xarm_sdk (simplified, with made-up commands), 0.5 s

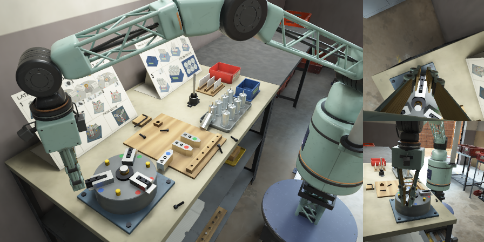R 629 875 122, 0 0 -100, 87 -49 0, 19. Base. Camera 94 1133 701, 45 -67 -58, -83 -56 1
arm.set_servo_cartesian([628.8, 875.2, 122.3, -180.0, 0.1, 60.5])
arm.set_gripper_position(90)
base.move(0.0, 0.0, 0.0)

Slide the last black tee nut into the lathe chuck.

arm.set_servo_cartesian([628.9, 875.4, 122.0, -180.0, 0.2, 60.5])
arm.set_gripper_position(0)
base.move(0.0, -0.1, 0.0)
